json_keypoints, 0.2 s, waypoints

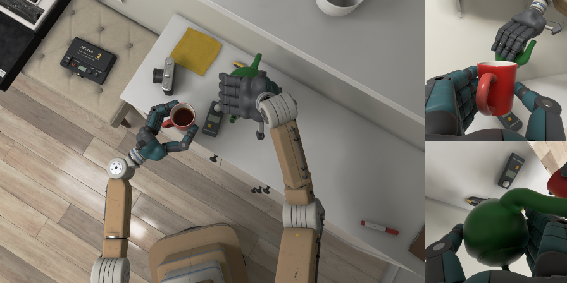R 720 -363 267, 49 8 -87, 16 97 18, 131, tips 0 -81 180, 43 75 184, 14 75 184, -14 75 184, -43 75 184. L 695 -143 191, 42 -90 9, -91 -42 0, 69, tips 0 49 180, 43 -45 184, 14 -45 184, -14 -45 184, -43 -45 184. Camera 439 -185 1289, 14 -3 -99, -24 -97 0
{"right": {"points": [660.2, -371.9, 371.3, 707.8, -436.0, 254.2, 731.3, -289.3, 280.7], "thumb": [0.0, -81.4, 180.3], "index": [42.7, 75.3, 183.9], "middle": [14.2, 75.4, 183.9], "ring": [-14.2, 75.4, 183.9], "little": [-42.7, 75.3, 183.9]}, "left": {"points": [644.7, -34.5, 180.3, 655.0, -161.6, 190.5, 735.3, -124.3, 190.7], "thumb": [0.0, 49.5, 180.2], "index": [42.7, -44.9, 183.6], "middle": [14.2, -44.9, 183.6], "ring": [-14.2, -44.9, 183.6], "little": [-42.7, -44.8, 183.6]}}

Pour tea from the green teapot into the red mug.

{"right": {"points": [627.0, -408.1, 355.0, 676.5, -462.9, 238.5, 693.3, -330.0, 262.6], "thumb": [0.0, -63.7, 183.7], "index": [42.7, 68.8, 184.8], "middle": [14.2, 66.2, 184.7], "ring": [-14.2, 66.2, 184.7], "little": [-42.7, 68.8, 184.8]}, "left": {"points": [645.4, -33.9, 181.4, 662.4, -157.8, 191.5, 729.3, -126.7, 191.7], "thumb": [0.0, 30.5, 177.3], "index": [42.7, -34.8, 182.5], "middle": [14.2, -34.8, 182.5], "ring": [-14.2, -34.9, 181.6], "little": [-42.7, -35.8, 182.5]}}
